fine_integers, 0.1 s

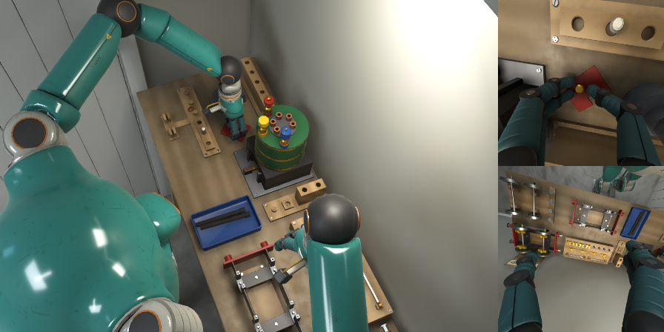R 294 -303 405, 1 0 -100, 0 100 0, 126, tips 0 -75 146, 12 74 147, -12 74 147. L 507 218 22, -2 -11 -99, 18 98 -11, 19, tips 0 18 145, 12 -18 147, -12 -18 147. Base. Camera 30 -445 1277, 31 38 -87, 80 -61 2
29410,-30286,40451,-13,31349,-77,12610,0,-7489,14558,1152,7366,14673,-1152,7366,14673,50742,21801,2188,-2877,-31098,1717,1895,0,1789,14454,1151,-1808,14664,-1152,-1826,14652,0,0,0

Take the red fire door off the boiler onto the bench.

29454,-30245,40476,-13,31348,-83,12610,0,-7487,14559,1151,7361,14675,-1152,7361,14675,50666,22017,1867,-2859,-31061,1686,2785,0,2724,14777,1151,-1774,14669,-1152,-1798,14656,0,2,0
